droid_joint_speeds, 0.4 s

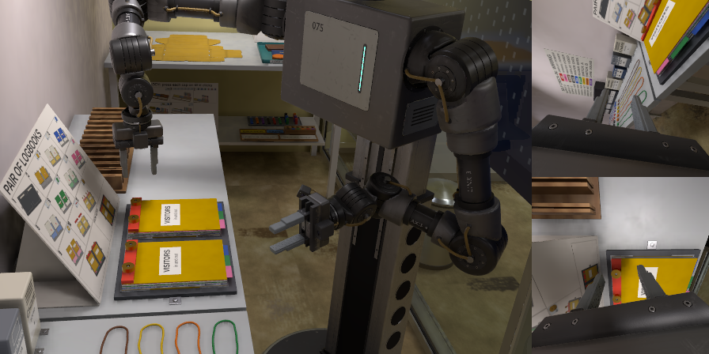R joints 95 46 -113 117 -71 -6 87, 447 -313 964, 1 -1 -100, -95 31 -1, 58. L joints -11 17 -71 128 70 -7 -109, 366 114 969, 99 -6 -10, -10 1 -100, 40. Torso joints 826. Base. Camera 1024 861 1616, -57 -68 -46, -78 62 5

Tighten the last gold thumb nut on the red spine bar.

[0.40, 0.56, -0.24, 0.59, -0.08, 0.02, -0.01, 0.27, 0.00, 0.01, 0.00, 0.00, 0.00, 0.00, 0.02, 0.64, 0.002, 0.000, 0.000, 0.000]
